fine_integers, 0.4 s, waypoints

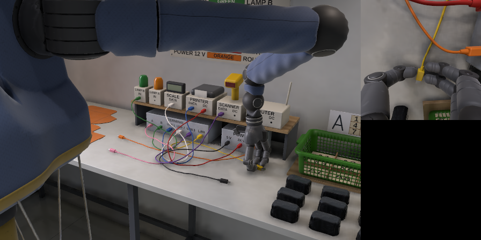R 706 -503 3, -1 -13 -99, 98 -22 2, 16, tips 0 -20 159, 15 19 159, -15 18 160. Base. Camera -550 -763 662, 85 39 -35, 42 -91 0
70637,-50281,336,23781,18976,-1290,1553,0,-1975,15890,1517,1883,15918,-1517,1773,16000,0,0,0

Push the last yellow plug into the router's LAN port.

70519,-50308,185,23767,18993,-1372,553,0,-1676,15893,1517,1232,16018,-1517,1310,16017,-12,-4,-1
